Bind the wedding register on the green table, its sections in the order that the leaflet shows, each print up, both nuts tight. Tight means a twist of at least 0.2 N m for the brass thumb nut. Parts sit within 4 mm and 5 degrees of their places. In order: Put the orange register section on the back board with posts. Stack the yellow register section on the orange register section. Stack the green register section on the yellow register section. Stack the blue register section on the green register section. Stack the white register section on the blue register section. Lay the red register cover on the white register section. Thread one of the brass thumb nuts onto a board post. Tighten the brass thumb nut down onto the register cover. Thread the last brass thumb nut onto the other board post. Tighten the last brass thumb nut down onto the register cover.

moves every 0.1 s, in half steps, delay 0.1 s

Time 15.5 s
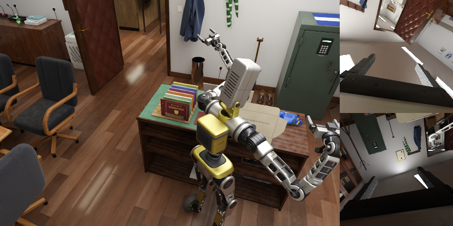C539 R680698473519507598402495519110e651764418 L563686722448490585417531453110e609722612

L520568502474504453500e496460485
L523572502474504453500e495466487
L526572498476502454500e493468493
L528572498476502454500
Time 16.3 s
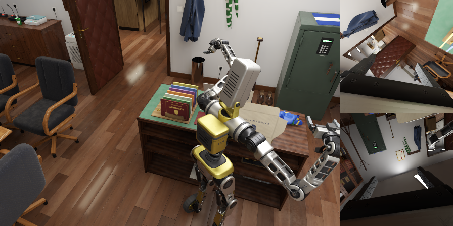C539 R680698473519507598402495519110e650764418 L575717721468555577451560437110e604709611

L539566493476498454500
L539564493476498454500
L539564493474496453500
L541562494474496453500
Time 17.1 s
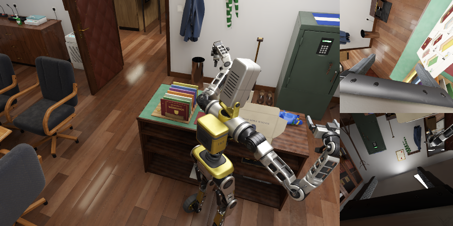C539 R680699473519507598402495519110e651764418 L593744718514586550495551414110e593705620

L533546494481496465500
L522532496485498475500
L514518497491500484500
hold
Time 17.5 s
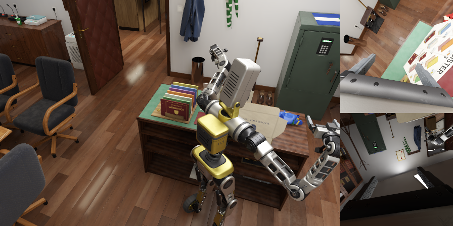C539 R680698473519507598402495519110e651764418 L599753717534586538508538408110e589706624

hold
L500500500500500500500
hold
R501502503 L498502499
R503508509502498504500 L492506494499500504500
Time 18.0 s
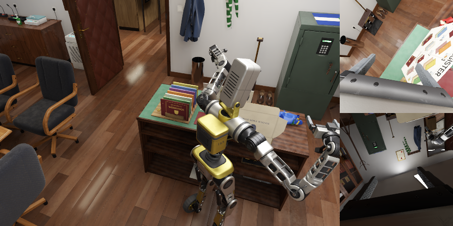C539 R680698473519507598402495519110e651764418 L599753716535586538508538408110e589706624

R508520523503498509500 L481508489499502509500
R516536543504496515500 L466516479495504514500
R524548563507492522500 L450524470494506520500
R533558579509490528500 L440530463495508525500e515494486
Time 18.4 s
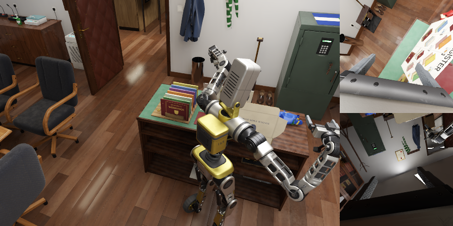C539 R682704481516506599402485516110e649770419 L593756713529589536503536407110e591706622

R536562588509490533500 L432534458492508529500e517496483
R536558593508490535500 L429534455491506530500e520502485
R532552598507490536500 L429534455491506530491e522508486
R526548603504490539500 L430534457491508530500e522512489
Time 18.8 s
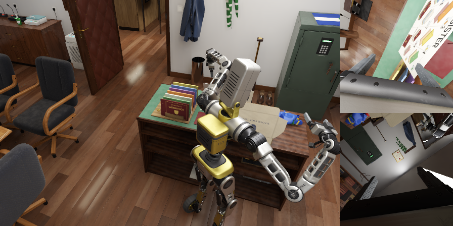C539 R691719503505502600410457505110e649772420 L576764702508595529489530405102e595706618

R518542605500492542500 L430534457491508530462e521514490
R511534597498494542500 L434532459492506529500e520516492
R507530588495498543500e536456511 L437532461493506527463e520518492
R505524581491502545500e544478531 L438532460492506526500e519520494
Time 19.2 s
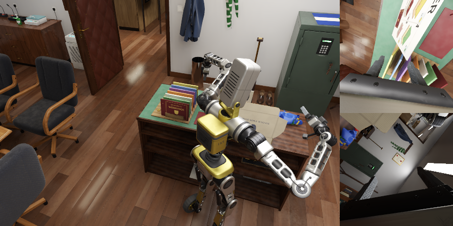C539 R693726523499503600425434501110e656762421 L563770694491597524479522405049e600709616

R499518579487502547500e549492546 L438534460491506528500e519524494
R492512585483502549500e556500563 L436536458491508530500e521528495
R488504591477504550472e564496580 L439538455491508530500
R482498600474506548500e566484594 L443536456492506526500
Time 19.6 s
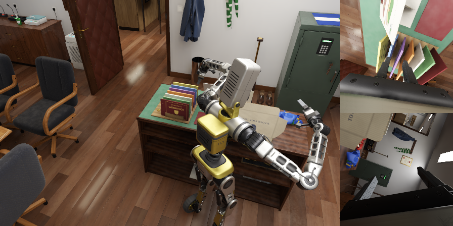C539 R692730544497515599458410513108e669761435 L547779684468593519469509405034e604715615

R479494607473510542460 L450532463492506522500
R476492612473512539467 L462524471495504518500
R475494614472516537474 L476516481496502512500
R473502613473518535500 L490508490498502506500
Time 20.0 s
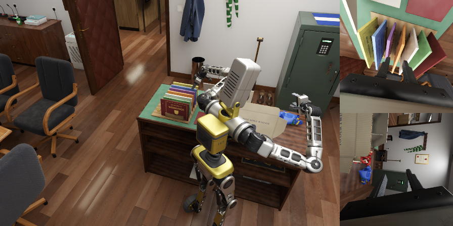C539 R687729566496532595486406531042e681753460 L539784678457589517466501406034e607720614

R470508610474520533500
R467516608476522532500
R462524608477522530500
R460532604477524530500
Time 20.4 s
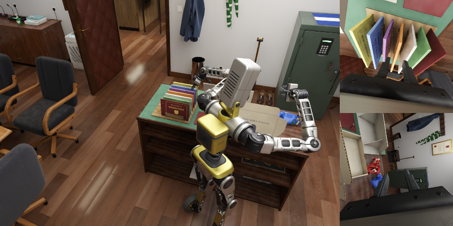C539 R680732590499549587514414549042e683744486 L538785677456588517465500406034e608721614

R458540600476526527500
R454548595477526526500
R452556591479528527500
R450564582482530526500
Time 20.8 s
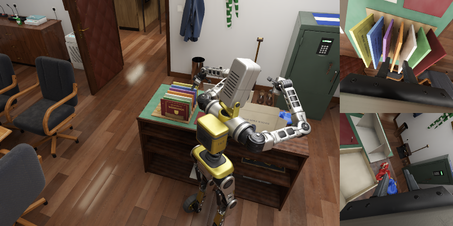C539 R669744615502565576545431558042e676740509 L538785677456588517465500406034e608721614

R448572576483530525500
R448572564484528523500
R454568553486526520500
R465554537490522515500
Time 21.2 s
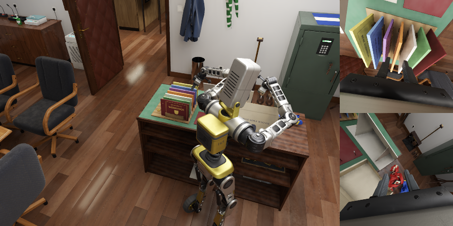C539 R658760630505575566567448553042e665742525 L538785677456588517465500406034e608721614

R475534522494514508500
R488518511498506503500
R496506502499502502500
R500502500
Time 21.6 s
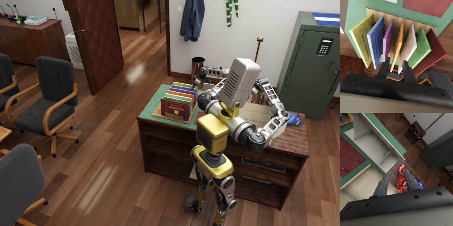C539 R654765633506577564572452550042e661743529 L538785677456588517465500406034e608721614

hold
hold
L494506501
L488514504
L477528508
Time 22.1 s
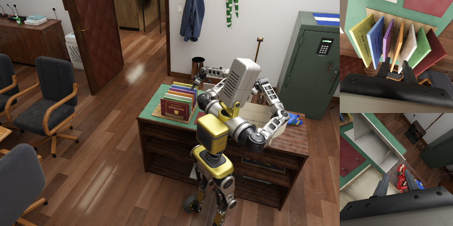C539 R654765633506577564572453550042e661743529 L537786677456588517465500406034e607721615

L466542513
L460552516498500499500e472520537
L458556515e464520541
R500498500 L464554514500500500500e469522534
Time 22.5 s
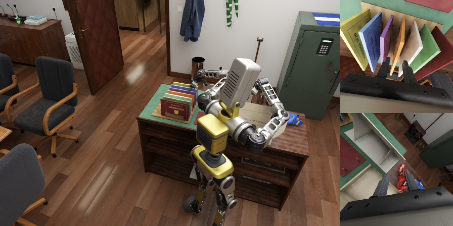C539 R654765633506577564572453550042e661743529 L529797681457589516465500406034e601726623

L469550510e472524529
L476544510e480526522
L480540508e483522517
L487530505e486514513
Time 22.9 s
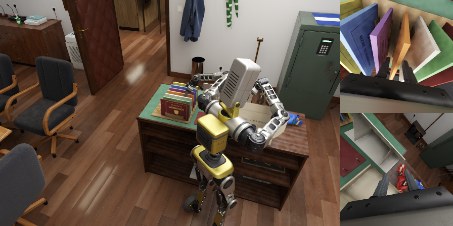C539 R654765633506577564572453550042e661742529 L523806683456588516465500406034e596731628

L491518503e489506509
L494510501
hold
hold
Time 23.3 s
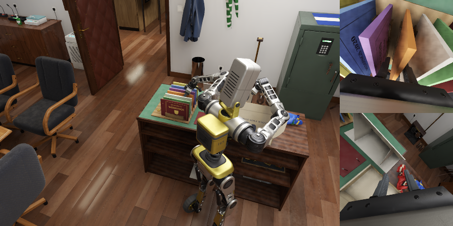C539 R654765633506577564572453550042e661743529 L521810683456589516465500406034e594732630

L500498500500500500466
hold
hold
L502500501
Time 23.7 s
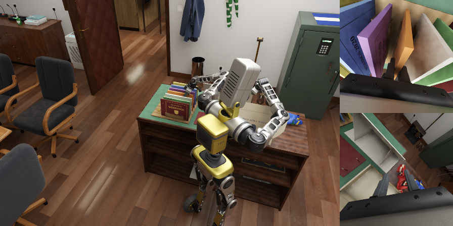C539 R654765633506577564572453550042e661743529 L521810683456589516465499406010e594732630

hold
L502494501
L502484501
L502464501
L502446501
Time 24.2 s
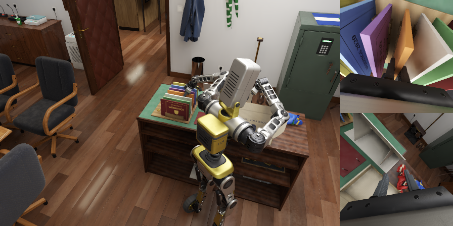C539 R654765633506577564572453550042e661743529 L522805683457589515465499406010e595730629

L506428499501498498500
L516416494500496493500e509448480
L532408488500492486500e507438476
L547400481499486480500e506434470
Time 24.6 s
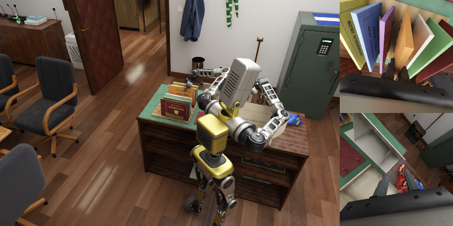C539 R654765633506577564572453550042e661742529 L526789682462592514468501405010e596720625

L560398481499484473500e502430465
L567398481500482468500e497434466
L571400478499478466500e492438465
L574404478498476464500e489440466
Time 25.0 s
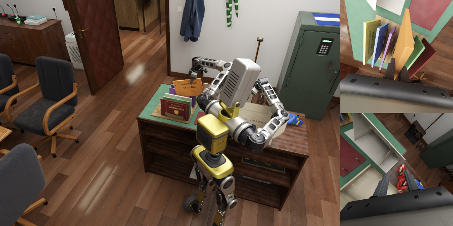C539 R654765633506577564572453550042e661743529 L540767677483598509483506402010e595705617

L569416475499474463500e488446468
L564434471499472463500e487454469
L557456467495470462500e489464473
L547476464493470464500e490472479
